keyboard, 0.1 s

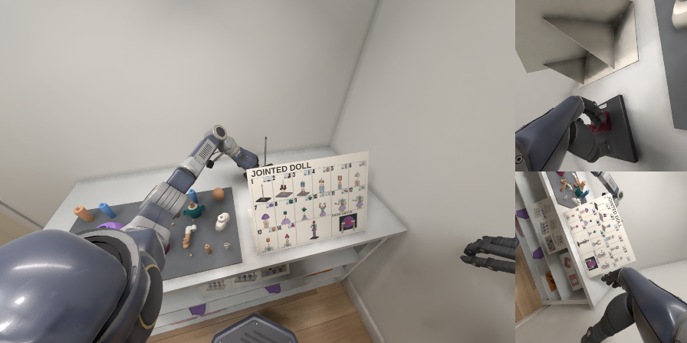R 455 355 89, 26 94 22, -62 0 78, 96, tips 15 -12 123, 21 106 124, 4 106 125, -13 107 122, -28 104 102. L -31 540 585, 22 88 42, -82 -7 57, 34, tips 15 -23 124, 24 -72 125, 6 -71 125, -10 -40 66, -22 -39 59. Base. Camera 609, 0 68 74, 100 0 0

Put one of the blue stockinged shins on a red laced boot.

L> a15 r1 s2 k1 q3 j2 z6
